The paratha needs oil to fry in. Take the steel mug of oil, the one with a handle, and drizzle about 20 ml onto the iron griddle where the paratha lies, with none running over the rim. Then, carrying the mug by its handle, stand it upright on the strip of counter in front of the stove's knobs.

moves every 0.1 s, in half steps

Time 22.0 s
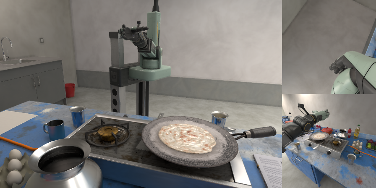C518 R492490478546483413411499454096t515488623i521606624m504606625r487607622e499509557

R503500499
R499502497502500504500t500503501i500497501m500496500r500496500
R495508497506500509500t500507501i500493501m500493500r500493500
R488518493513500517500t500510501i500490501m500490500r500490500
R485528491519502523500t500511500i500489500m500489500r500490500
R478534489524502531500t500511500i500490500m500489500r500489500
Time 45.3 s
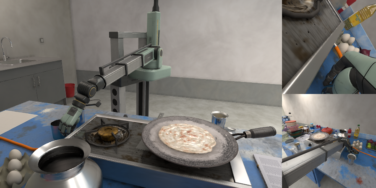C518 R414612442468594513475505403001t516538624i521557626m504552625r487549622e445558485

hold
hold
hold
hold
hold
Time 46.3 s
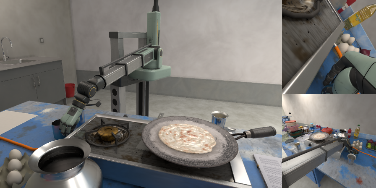C518 R414612442468594513475505403001t517538624i521558626m504551625r490541617e445558485

hold
Rr500498498
hold
hold
R502496501501500503500
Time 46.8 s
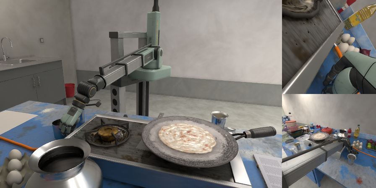C518 R414612442468594513475505403000t516539624i521557626m503551625r490539615e445558485

R503494499
R503490499502500504500
R503486499504500505500
R503482499505500508500
R503480499505500508500
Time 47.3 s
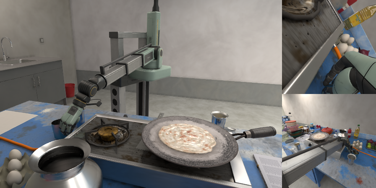C518 R414610442465593515475506403000t516539624i522557626m503551625r490540615e446557484

R503476499503500507500
R503472499
R503470499502500504500
R504470500
R503474502r500498498
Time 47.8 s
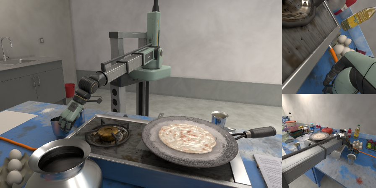C518 R414605442463591516475507403000t516539624i522557626m503551625r490540616e447553484

R503480502i499493498
R502486501
hold
hold
hold
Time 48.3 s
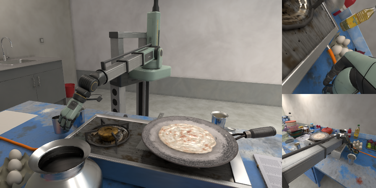C518 R414604442463591516475507403000t516541623i522559626m503552625r489540615e447551484

R504488498501500503500
R505476499502500504500
R508458498506500506500
R511442497509498505500
R516422496511498509500
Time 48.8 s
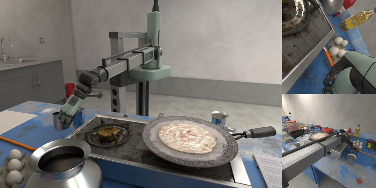C518 R415597441461590519475509404000t516541623i522559626m503552625r489540615e449546483

R522404495513496510500
R533392492513496510500
R544388489513496510500
R561394488509494508500
R577402486508492507500
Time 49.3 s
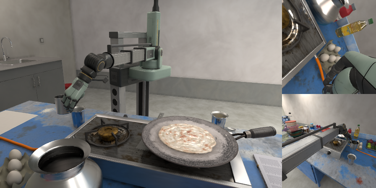C518 R423575440454586524478515404000t516541623i522559626m503552625r489540615e457528478

R591416485505490503500
R602430482503490502500
R612444481502490501500
R617458480500488500500
R620470479500486500500
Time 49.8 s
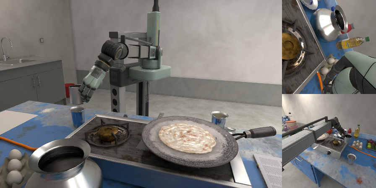C518 R442563436452585522484516403000t516541623i522559626m503552625r489540615e475516477

R621482478500486500500
R621488478502486501500
R624490477502486501500
R624492477500486500500
R624492477500486500500
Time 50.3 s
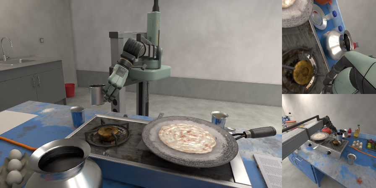C518 R470561431450585516495516401000t516541623i522559626m503552625r489540615e495514475

R623494479500486500500
R623494479500484500500
R623494479500484500500
R621492478500484500500
R622492476500486500500
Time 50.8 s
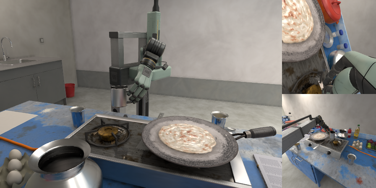C518 R496560426448585511506516402000t516541623i522559626m503552625r489540615e516513473

R621492475499486497500
R620492472499488495500
R617492468496488491500
R618490464497490486500
R615490460496490484500
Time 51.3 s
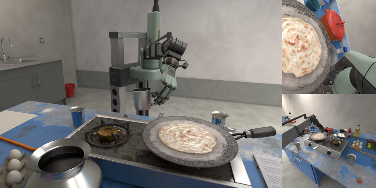C518 R521559420453588505516514402000t516541623i522559626m503552625r489540615e534512469

R615490457495492481500
R613490456494492480500
R611490455495492478500
R609490456493492477500
R606490457492494474500
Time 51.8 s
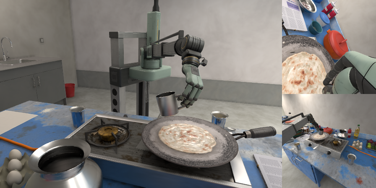C518 R545557410467594499523507403000t516541623i522559626m503552625r489540615e547510462

R598490459492494471500
R577490465491496469500
R557492471492496467500
R535494477492498467500
R522494483493498465500
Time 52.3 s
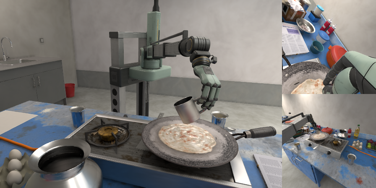C518 R560557403490599493526495404000t516541623i522559626m503552625r489540615e551510457

R516494486492500467500
R512494488493500470500
R508496491494500475500
R505496491495500481500
hold
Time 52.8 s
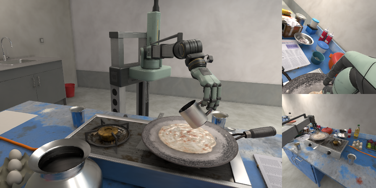C518 R563556401508599489525487404000t516541623i522559626m503552625r489540615e545512457

hold
R502496501
hold
hold
hold
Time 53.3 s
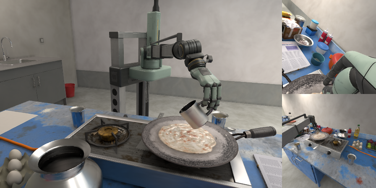C518 R563556400510599488524486404000t516541623i522559626m503552625r489540615e544513457

hold
hold
hold
hold
hold
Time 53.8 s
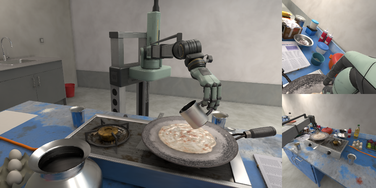C518 R563556400510599488524486404000t516541623i522559626m503552625r489540615e544513457

hold
R499494502499500497500
R499492502497500493500
R496488502496500491500
R493486503496500488500
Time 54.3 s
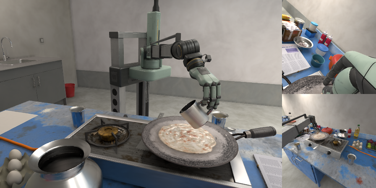C518 R563555401513598487524484404000t516541623i522559626m503552625r489540615e543513457

R491482504495500485500
R491480504493500484500
R491482504494500482500
R492484505495500485500
R493486503496500488500
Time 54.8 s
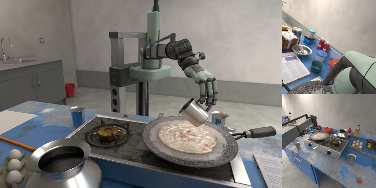C518 R561552401526595483521477405000t516541623i522559626m503552625r489540615e537513460

R495488504496500491500
hold
hold
hold
R500498500500500500500
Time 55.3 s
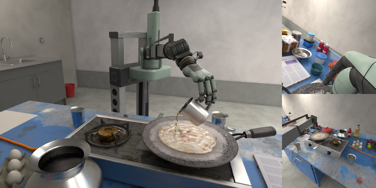C518 R561551401529594482521475405000t516541623i522559626m503552625r489540615e535513461

hold
hold
hold
hold
hold
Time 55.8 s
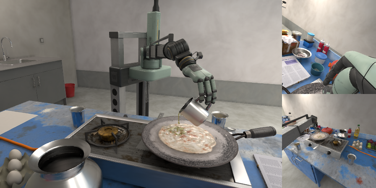C518 R561551401529594482520475405000t516541623i522559626m503552625r489540615e535514461

hold
hold
hold
hold
hold
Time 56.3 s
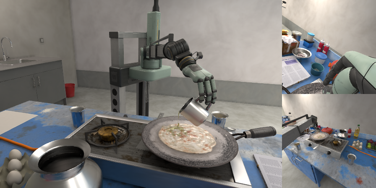C518 R561551401529594482520475405000t516541623i522559626m503552625r489540615e535514461

hold
hold
R504500500501500505500
R508506498504500512500
R514514497506500520500
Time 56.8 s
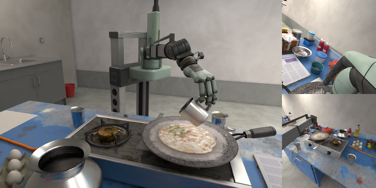C518 R561552401527595482521476405000t516541623i522559626m503552625r489540615e536513460

R516520496509500527500
R515520498508500526500
R513516498507500523500
hold
R503502499
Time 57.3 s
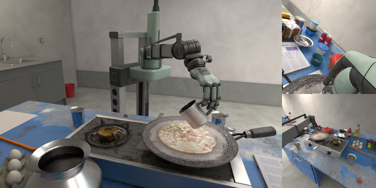C518 R563556401511599487524485404000t516541623i522559626m503552625r489540615e544513457

hold
hold
hold
hold
hold
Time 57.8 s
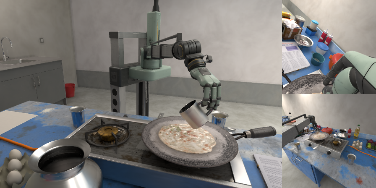C518 R563556400511599488524485404000t516541623i522559626m503552625r489540615e544513457

hold
hold
hold
hold
hold
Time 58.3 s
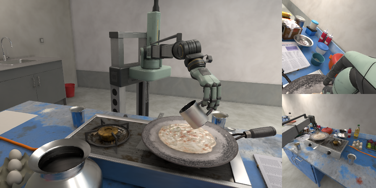C518 R563556400511599488524485404000t516541623i522559626m503552625r489540615e544513457

hold
hold
hold
hold
hold
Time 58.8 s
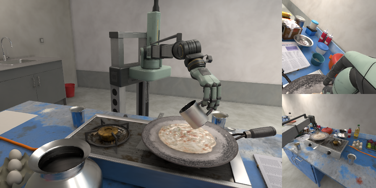C518 R563556400511599488524485404000t516541623i522559626m503552625r489540615e544513457

hold
hold
hold
hold
hold
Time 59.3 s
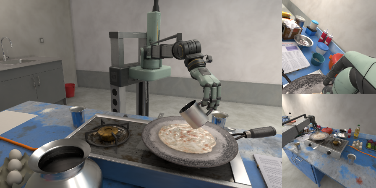C518 R563556400511599488524485404000t516541623i522559626m503552625r489540615e544513457

hold
hold
hold
hold
hold
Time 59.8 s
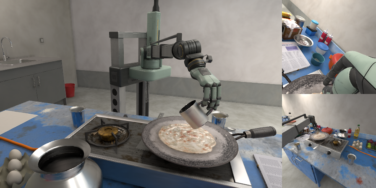C518 R563556400511599488524485404000t516541623i522559626m503552625r489540615e544513457

hold
hold
hold
hold
hold
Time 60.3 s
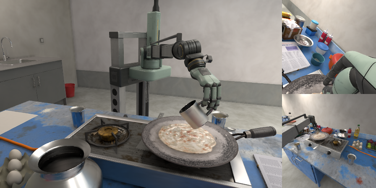C518 R563556400511599488524485404000t516541623i522559626m503552625r489540615e544513457

hold
hold
hold
hold
hold
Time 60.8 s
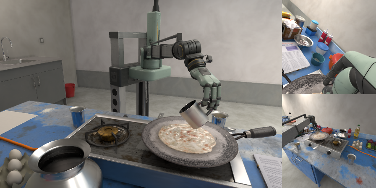C518 R563556400511599488524485404000t516541623i522559626m503552625r489540615e544513457

hold
hold
hold
hold
hold
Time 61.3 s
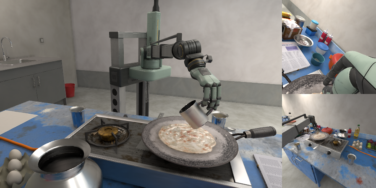C518 R563556400511599488524485404000t516541623i522559626m503552625r489540615e544513457

hold
hold
hold
hold
hold
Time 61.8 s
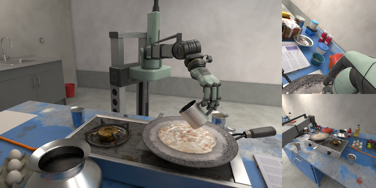C518 R563556400511599488524485404000t516541623i522559626m503552625r489540615e544513457

hold
R501496505501500505500
R501496510503498511500
R502494515505496519500
R502494520506494525500
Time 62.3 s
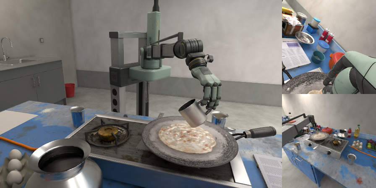C518 R563556402506599489526488404000t516541623i522559626m503552625r489540615e545512458

R501492526510494530500
R498494529511492532500
R496496533511492535500
R494500536511492535500
R487502541511494535500
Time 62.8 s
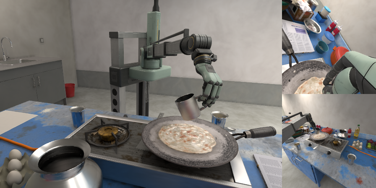C518 R561556409481598496533502406000t516541623i522559626m503552625r489540615e553508460

R478504548511496535500
R472508553511498535500
R468512560513498536500
R462516566513498536500
R458518573514498534500
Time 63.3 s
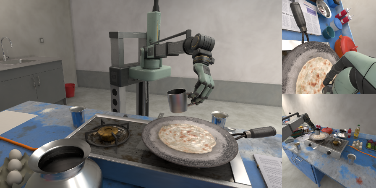C518 R553558421457590504532519407000t516541623i522559626m503552625r489540615e557509467

R455518582512498531500
R456518592509498527500
R458516601506498520500
R463514604506498513500
R465512608505498508500
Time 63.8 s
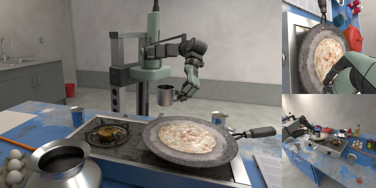C518 R544562439444583507530528409000t516541623i522559626m503552625r489540615e556513483

R468510607
R467508609502498501500
R468508607502498501500
R467508609502498501500
R467510609502498501500
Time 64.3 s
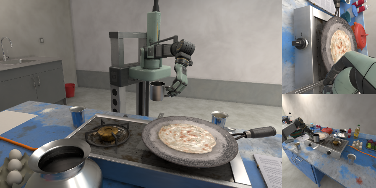C518 R536564464443582508531530410000t516541623i522559626m503552625r489540615e549515505

R463514606502498501500
R461520603
R454530596502498501500
R447540587499498502500
R439552573
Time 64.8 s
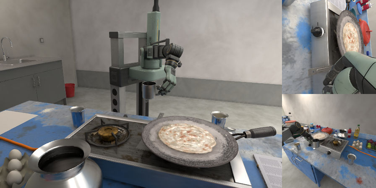C518 R526570484443582507532530410000t516541623i522559626m503552625r489540615e540520527

R435562561497500501500
R437574550497500501500
R439582543496500502500
R450590533496500502500
R458596526495500501500
